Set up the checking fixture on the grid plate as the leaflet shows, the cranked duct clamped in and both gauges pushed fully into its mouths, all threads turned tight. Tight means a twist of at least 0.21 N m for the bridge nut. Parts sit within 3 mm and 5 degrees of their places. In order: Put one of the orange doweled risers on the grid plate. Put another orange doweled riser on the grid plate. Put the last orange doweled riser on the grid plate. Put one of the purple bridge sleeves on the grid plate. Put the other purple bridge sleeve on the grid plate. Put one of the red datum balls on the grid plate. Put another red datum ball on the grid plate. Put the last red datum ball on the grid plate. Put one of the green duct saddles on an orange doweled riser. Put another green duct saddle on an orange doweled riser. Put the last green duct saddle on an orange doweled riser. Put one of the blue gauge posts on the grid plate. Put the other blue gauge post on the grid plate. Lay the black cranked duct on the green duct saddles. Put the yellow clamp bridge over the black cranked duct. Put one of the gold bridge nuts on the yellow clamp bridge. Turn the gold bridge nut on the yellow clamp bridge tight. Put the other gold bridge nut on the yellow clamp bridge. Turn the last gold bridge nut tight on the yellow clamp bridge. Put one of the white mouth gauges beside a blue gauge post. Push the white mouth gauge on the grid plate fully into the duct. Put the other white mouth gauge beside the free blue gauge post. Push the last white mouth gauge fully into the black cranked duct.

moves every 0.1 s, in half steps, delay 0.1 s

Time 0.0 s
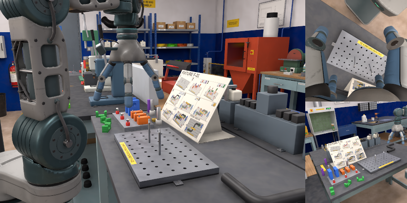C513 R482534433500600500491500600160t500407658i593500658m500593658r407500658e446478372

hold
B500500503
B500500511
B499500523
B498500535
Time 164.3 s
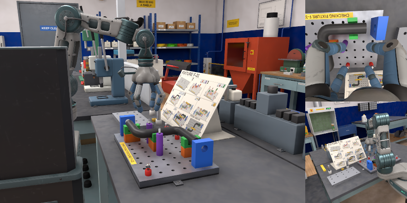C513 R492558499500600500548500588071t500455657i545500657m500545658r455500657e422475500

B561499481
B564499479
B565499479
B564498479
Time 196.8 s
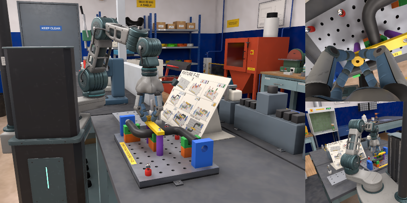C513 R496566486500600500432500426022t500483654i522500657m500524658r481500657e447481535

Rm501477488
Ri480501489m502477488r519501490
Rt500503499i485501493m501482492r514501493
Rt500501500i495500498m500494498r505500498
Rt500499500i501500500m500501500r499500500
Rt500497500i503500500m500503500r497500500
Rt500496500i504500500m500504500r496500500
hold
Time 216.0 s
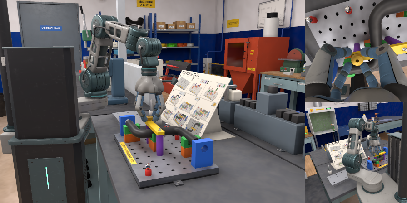C513 R496566486500600500438500422036t500473657i528500658m500528657r472500658e447479535

Rt500501500i499500500m500499500r502500500
R499500497t500505500i495500500m500495500r506500500
R496502492
Rt500505500i495500500m500495500r506500500
R499500497500506500500t500505500i495500500m500495500r506500500
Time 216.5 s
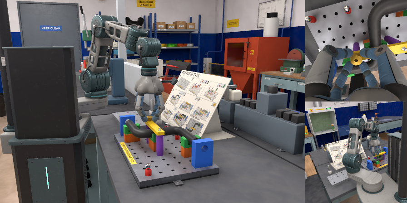C513 R495566485500600500438500422028t500477657i524500658m500524657r476500658e447479535

R500500500500540500500t500500499i495500500m500495500r501500500
R501500498500578500500t500505498i493500497m500493497r508500496
R501500498500598500500t500509495i487500493m500487493r516500492
R500500500500600500500t500515493i480500488m500480488r524500487
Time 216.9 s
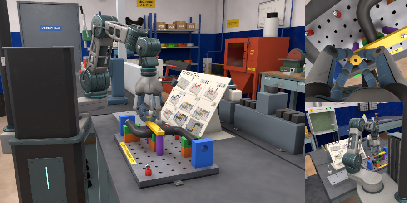C513 R495566485500600500414500450024t500478657i521500658m500521658r478500658e447479534

R500498500498600499500t500516492i477500487m500477487r527500485
R500498500498600499500t500516492i477500486m500476486r527500484
R500498500500602500500
R501498498500594500500t500512494i482500490m500482490r521500489
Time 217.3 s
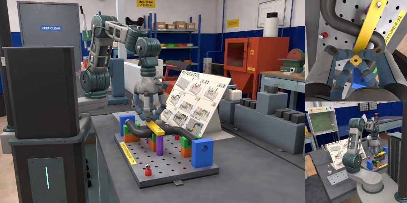C513 R495566485500600500402500520021t500479656i520500657m500520657r479500657e447479535

R501496498500560500500t500504498i494500497m500494497r507500497
Rt500499500i501500500m500501500r499500500
R501498498500504500500t500497500i503500500m500503500r497500500
Rt500495500i505500500m500504500r495500500
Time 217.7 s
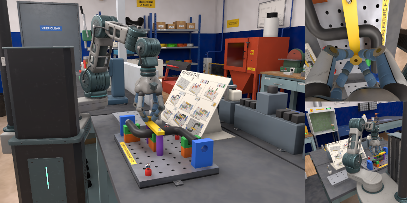C513 R495566485500600500415500553025t500478657i521500657m500522657r477500658e447479534

hold
Rt500498500
R499500502t500499500i502500500m500502500r498500500
Rt500499500i502500500m500502500
R499498502t500498501
R500498500500492500500i502500501
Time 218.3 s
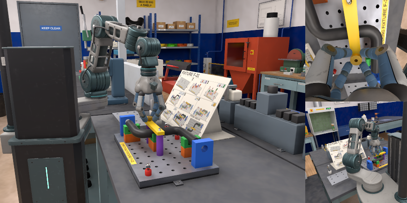C513 R495566485500600500416500554033t500474657i526500657m500526657r473500658e447479534

R500498500500454500500
R500500500500412500500m500501500
R500500500500390500500
R500500500500386500500
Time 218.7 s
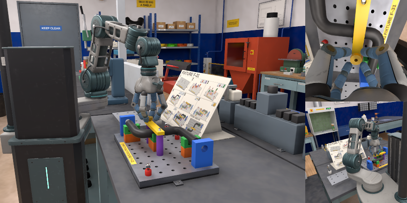C513 R495565485500600500403500524036t500472658i528500658m500527657r472500658e447479534

R500500500500386500500
R500500500500386500500
R500500500500386500500
R500500500500386500500
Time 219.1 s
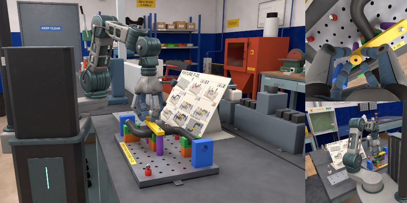C513 R495565485500600500417500445037t500472658i528500658m500528657r472500658e447479534

R500500500500386500500
R500498500502384501500
R500500500502384501500
R500500500500386500500
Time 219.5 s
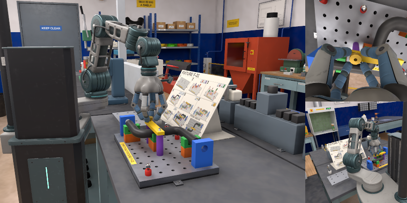C513 R495565485500600500485500401037t500472658i528500658m500528657r472500658e447478534

R500500500500386500500
R500500500500386500500
R498500499500386500500
R498500499500386500500
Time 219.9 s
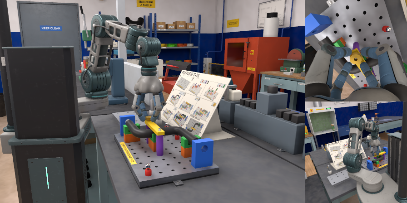C513 R495565485500600500563500423037t500472658i528500658m500528657r472500658e447478534

R500500500502386501500
R502500501502386501500
R500500500500386500500
R499500502500386500500
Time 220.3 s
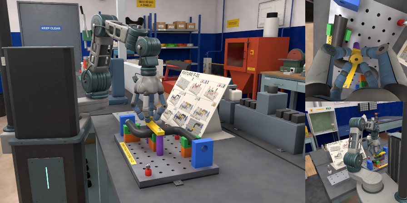C513 R495565485500600501600500495037t500472658i528500658m500528657r472500658e447478534

R500498500500386500500
R500498500500386500500
R500500500500386500500
R500500500500386500500
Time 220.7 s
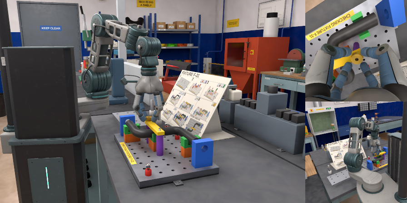C513 R495565485500600500571500570037t500472658i528500658m500528657r472500658e447477534

R500500500500386500500
R500500500500386500500e498506506
R498500499501386498500
R499500502501392498500
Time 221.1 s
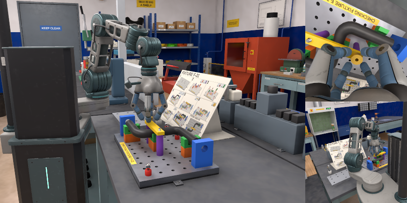C513 R495565485500600500496500600037t500472658i528500658m500528657r472500658e448478534

R500500500500432500500
R500500500500474500500
hold
hold
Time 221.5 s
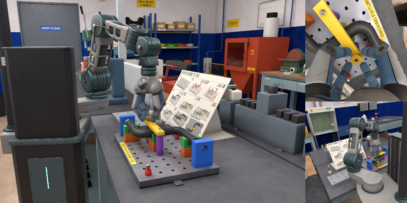C513 R495565485500600500447500585037t500472658i528500658m500528657r472500658e447478534

hold
R500502500t500505500i494500500m500491501r506500500
hold
R500502500t500505500i494500500m500495500
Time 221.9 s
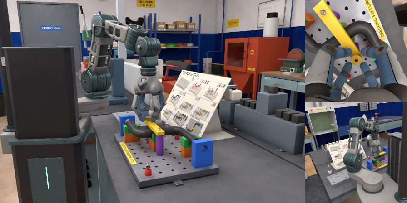C513 R495566485500600500448500585031t500474658i526500658m500525658r474500658e447478534

R500500500500508500500t500505500i494500500m500500499r506500500
R500500500500546500500t500502499i497500498m500494497r504500498
R500500500500588500500t500507496i487500494m500483493r514500493
R500500500499610502500t500513492i478500487m500474487r523500487
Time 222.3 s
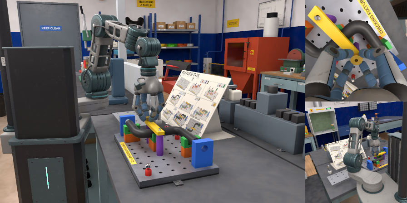C513 R495566485500600501468500595025t500479657i522500658m500523658r478500658e447478534

R501500498499614502500t500516491i474500484m500471484r527500484
R501500498498614499500t500515492i475500485r526500485
R501498498498614499500t500514493
R501498498500616500500r525500486
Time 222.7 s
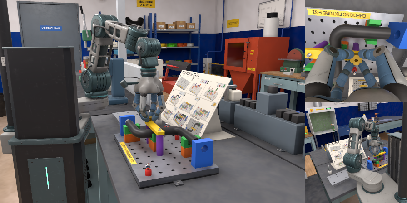C513 R495566485500600500547500588021t500480656i520500657m500521657r480500657e447478534

R501498498500616500500m500473485
R501498498500614500500
R501498498499614502500
R501498498499614502500
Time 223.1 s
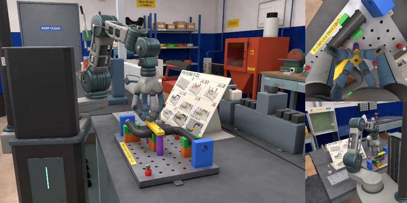C513 R495566485500600500597500524021t500480656i520500657m500521657r480500657e447478534

R501498498498616499500
R501498498498616499500
R501498498500614500500
R501498498500614500500
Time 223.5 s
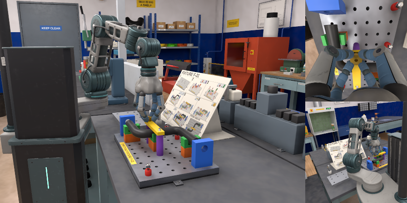C513 R495566485500600500583500444021t500480656i520500657m500520657r480500657e447478535

R501498498500616500500
R501498498500616500500
R501498498500614500500
R501498498500614500500
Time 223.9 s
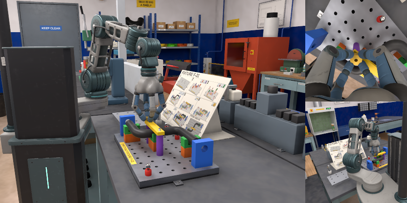C513 R495566485500600500515500401021t500480656i520500656m500520657r479500657e447478535

R501498498500616500500
R501498498500616500500
R499498497500616500500
R499498497501616498500
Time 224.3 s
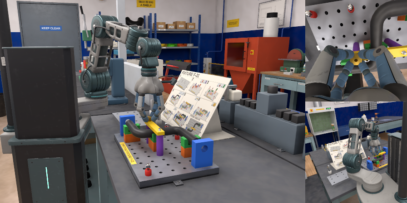C513 R495566485499600500437499423021t500480656i520500656m500520657r479500657e447479534

R501496498501616498500
R501496498500616500500
R501498498500612500500
R501498498498586499500i476499487r526499485
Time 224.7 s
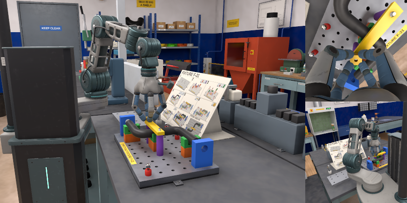C513 R495566485500600500400500494021t500480656i520500656m500520657r479500657e447479534

R500500500500460500500
hold
hold
hold
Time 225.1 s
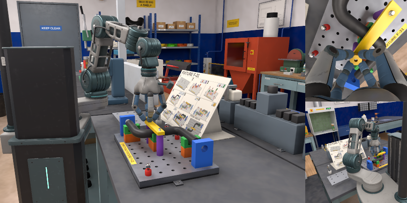C513 R495566485500600500401500486021t500480656i520500656m500520657r479500657e448479534

hold
hold
R500500500500502500500
R500500500500518500500i477499487m500473484r526499484
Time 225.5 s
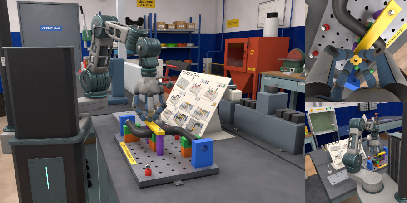C513 R495566485500600500401500487021t500480656i520500656m500520657r479500657e448479534

R500500500500534500500i477499487r526499484
R500500500500540500500i477499487r526499485
R500500500500536500500i477499487r526499485
R500500500500524500500i477499487r526499485
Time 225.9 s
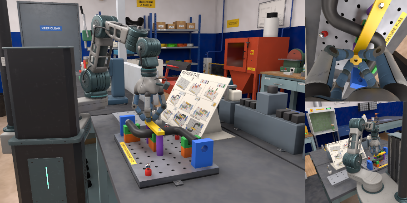C513 R495566485500600501400500510022t500480656i520500656m500520657r479500657e448479534

Rt500514493i476499487r526499485
Ri476498487r526498485
Ri476498487r526498485
Ri476498486r526498485
Rt500507497i487499494m500485493r514499493
Rt500499500i500500501m500501500r499500500
Rt500498500i502500500m500502500r498500500
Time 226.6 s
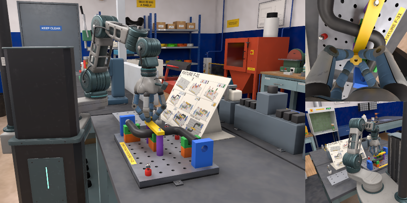C513 R495566485500600501401500515022t500479656i520500657m500521657r479500657e447479534

Rt500496500i504500500m500504500r496500500
Rt500493500i508500499m500509499r493500499
Rt500491501i509500500m500509500r492500500
Rt500495501i508500500m500506500r494500500
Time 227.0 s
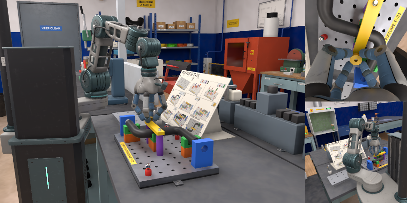C513 R495566485500600501401500517031t500475656i524500657m500525658r475500657e447479534

Ri504500501m500502500r498500501
R499486502500498500500t500491500i512500500m500509499r491500500
R499462502500496500500i513500501m500509500
R499446516500492500500i509500500
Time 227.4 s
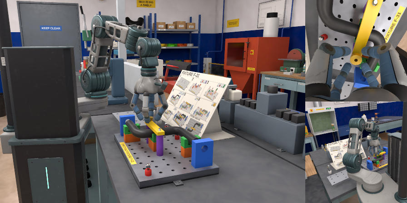C513 R495565485500600501401500517044t500468657i532500657m500532657r468500658e447479534

R496444541500484500500i502500500
R494454574500472500500m500501500
R491468604500460500500
R489480622500452500500
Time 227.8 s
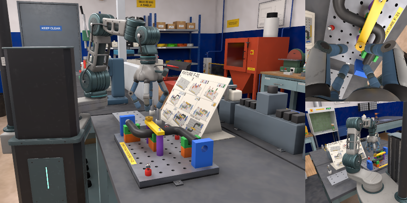C513 R494554493500600500400500505060t500460657i540500657m500539658r461500657e442476541

R486486632502444501500
R485490636502438501500
R487490636503432499500
R487488636501428498500
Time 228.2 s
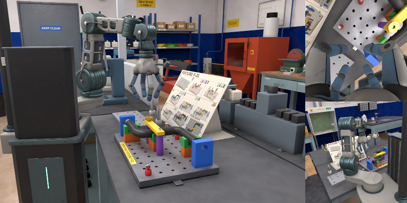C513 R492551520500600500406500466060t500460657i540500657m500539657r461500657e430474556

R488488634501426498500
R488490634503424499500
R488490632503422499500
R487490630501422498500
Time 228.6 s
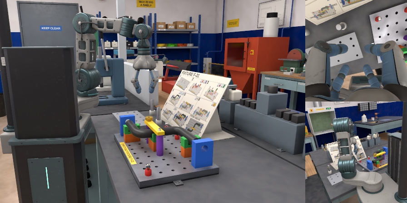C513 R489549549501600501437501422060t500460657i540500657m500539657r461500657e418473564

R488490628501422498500
R491492629501422498500
R496496629501424496500
R501502624501428496500
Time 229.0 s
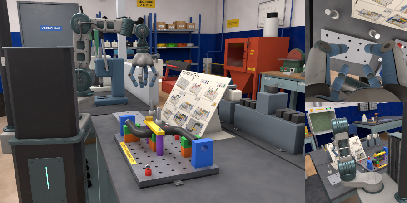C513 R486547577502600501490501400060t500460657i540500657m500539657r461500657e414473567

R507508613501434498500
R518516598501442498500
R528524584501450498500
R539532571501454498500
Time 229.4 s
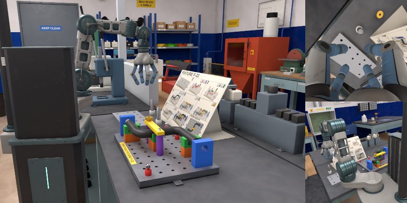C513 R487548601503600501539500408060t500460657i540500657m500539657r461500657e419474573

R549540557501456498500
R562550542501456498500
R573562529501454498500
R584572520500454500500
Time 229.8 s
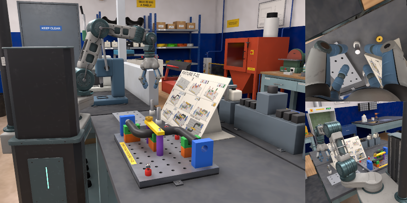C513 R497556614503600502567499426060t500460657i540500657m500539657r461500657e432479579

R592580514497454501500
R589580511497458501500
R575574507499466502500
R553562504499476502500
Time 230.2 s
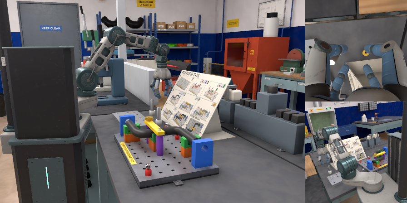C513 R514572618501600500588499452060t500460657i540500657m500539657r461500657e451488585

R534550500500486500500
R515532498501494498500
R505514497
R503502499500500500500
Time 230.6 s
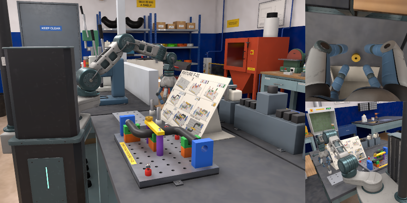C513 R522583619500600500593500464060t500460657i540500657m500539657r461500657e461496587

R501500498
hold
R500504500
R498524499
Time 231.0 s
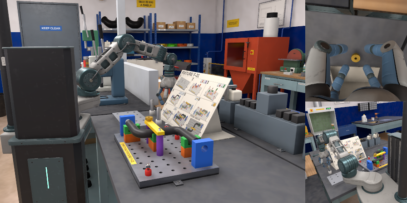C513 R522583619500600500593500464060t500460657i540500657m500539657r461500657e461496587

R499546497
R499554497
R500546500
R498528499
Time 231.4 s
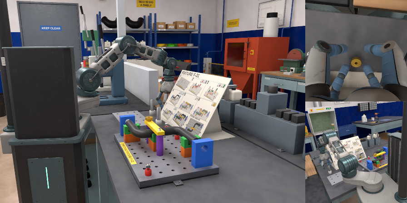C513 R522591619500600500593500464060t500460657i540500657m500539657r461500657e463498588

hold
hold
Rt500505500i494500500m500494500r506500500
Rt500501500i498500500m500498500r502500500
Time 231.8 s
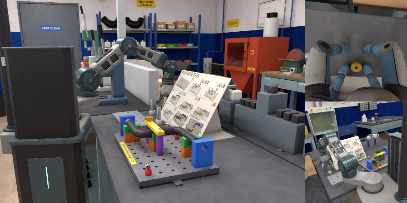C513 R521594619500600500593500464060t500460657i540500657m500539657r461500657e463499588

Rt500504499i494500498m500493498r507500498
Rt500504500i495500500m500495500r505500500
Ri496500500
Rt500503501m500497501
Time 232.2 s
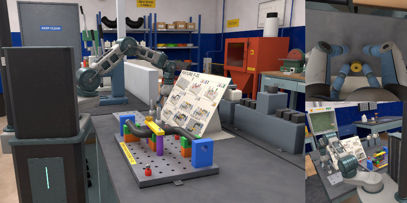C513 R521594619500600500593500464050t500464657i535500656m500534657r466500656e463499588

Rt500504501i497500501m500501501r499500501
Rt500504500i496500500m500501500
Rt500502499i497500499m500495498r505500498
Rt500503498i493500497m500490497r510500497
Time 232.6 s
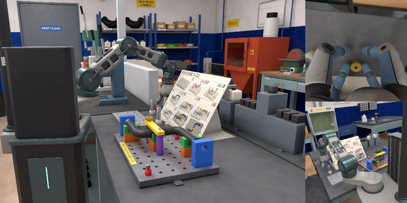C513 R521594619500600500593500464044t500469658i531500657m500533658r467500658e463499588

Rt500507497i488500496m500484495r516500495
hold
hold
Ri497500499
